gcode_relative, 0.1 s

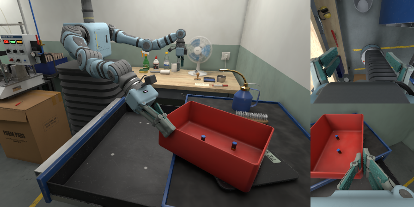R 621 -620 1065, 74 -34 -58, -43 -90 -2, 4. L 553 211 1034, 0 0 -100, 0 -100 0, 120. Camera 689 -1040 1339, -22 88 -42, 97 24 -1

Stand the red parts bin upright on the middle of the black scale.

T1 G91 G1 X0.3 Y-0.4 Z-1.5 A-0.2 B-0.3 C0.1 S0.0
